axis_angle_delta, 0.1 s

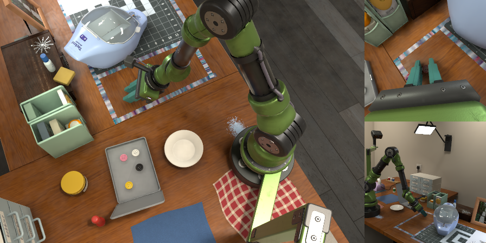R 417 -64 768, 64 17 -75, 26 -97 0, 20. Camera 115 317 1649, 13 -36 -92, -95 -32 -1

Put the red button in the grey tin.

position: -0.1 0.3 1.0; rotation: 0.00 0.00 1.00 0.5; gripper: 1.2
